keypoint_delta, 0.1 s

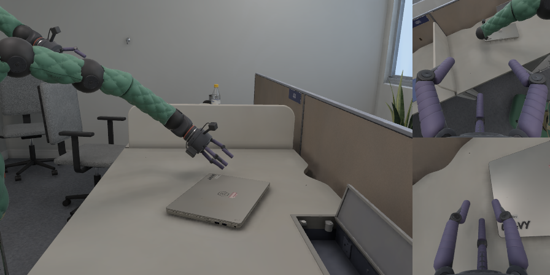R 73 383 1207, 78 59 -19, -14 -14 -98, 48. L -491 63 1352, 86 46 -21, -12 -22 -97, 102. Camera 445, 0 24 97, 100 -1 0

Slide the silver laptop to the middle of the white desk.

R509518488500501483488502485 L501500500
